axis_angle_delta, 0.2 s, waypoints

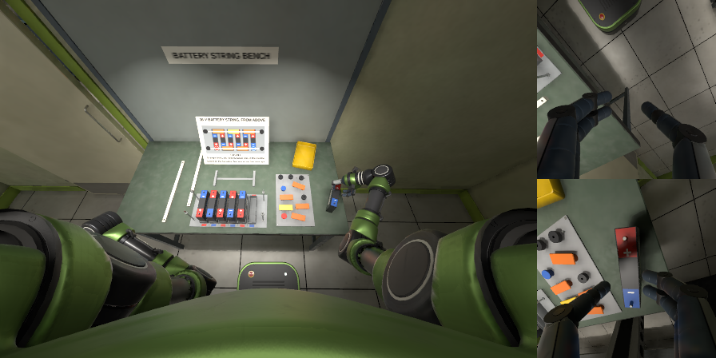R 511 -369 996, 6 16 -98, -34 -92 -17, 43, tips 0 -31 145, 12 30 146, -12 30 147. L 197 560 1052, 0 0 -100, -76 64 -1, 40, tips 0 29 146, 12 -28 147, -12 -28 147. Base. Head 0 60. Camera 100 0 1834, 50 0 -87, 0 -100 0

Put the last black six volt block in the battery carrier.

right position: 0.0 0.1 -1.8; gripper: 4.4; thumb: 0.0 -0.1 0.0; index: 0.0 -0.1 0.0; middle: 0.0 0.0 0.0
left position: 0.0 0.0 0.0; gripper: 4.0; thumb: 0.0 0.0 0.0; index: 0.0 0.0 0.0; middle: 0.0 0.0 0.0
head: 0.0 -0.1
